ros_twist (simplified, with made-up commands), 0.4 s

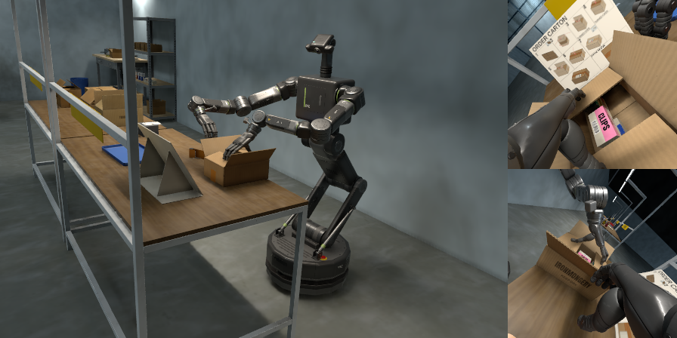R 587 -243 934, 2 26 -97, 8 96 26, 66, tips 15 6 125, 21 87 125, 4 88 125, -12 88 122, -28 90 109. L 570 -15 885, 1 0 -100, -100 9 -1, 96, tips 15 37 105, 21 -130 107, 4 -132 107, -13 -131 104, -31 -125 83. Base. Camera 1749 1499 1491, -61 -72 -32, -77 63 5

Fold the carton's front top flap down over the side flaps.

right_twist: {linear: {x: 0.010, y: 0.106, z: 0.038}, angular: {x: -0.02, y: 0.00, z: 0.00}}
right_gripper: {position: 0.066}
right_thumb: {thumb_x: 0.000, thumb_y: 0.000, thumb_z: 0.000}
right_index: {index_x: 0.000, index_y: 0.000, index_z: 0.000}
right_middle: {middle_x: 0.000, middle_y: 0.000, middle_z: 0.000}
right_ring: {ring_x: 0.000, ring_y: 0.000, ring_z: 0.000}
right_little: {little_x: 0.000, little_y: 0.000, little_z: 0.000}
left_twist: {linear: {x: 0.002, y: 0.001, z: -0.014}, angular: {x: 0.00, y: 0.00, z: 0.00}}
left_gripper: {position: 0.096}
left_thumb: {thumb_x: 0.000, thumb_y: 0.000, thumb_z: 0.000}
left_index: {index_x: 0.000, index_y: 0.000, index_z: 0.000}
left_middle: {middle_x: 0.003, middle_y: 0.001, middle_z: 0.001}
left_ring: {ring_x: 0.000, ring_y: 0.000, ring_z: 0.000}
left_little: {little_x: 0.000, little_y: 0.000, little_z: 0.000}
cmd_vel: {linear: {x: 0.000, y: 0.000}, angular: {z: 0.000}}
